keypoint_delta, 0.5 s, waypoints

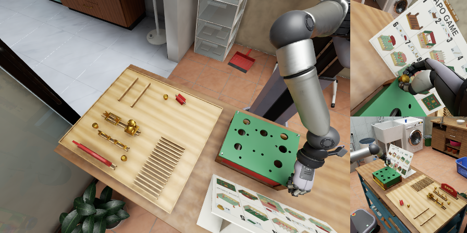R 376 632 87, 1 100 2, -27 2 -96, 19, tips 13 23 104, 20 54 105, 6 55 105, -8 34 53. Base. Camera 748, -2 88 48, 100 3 0

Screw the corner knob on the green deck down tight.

R499499502511501464485500529t500510498i499496499m499492498r500500498 B500500500
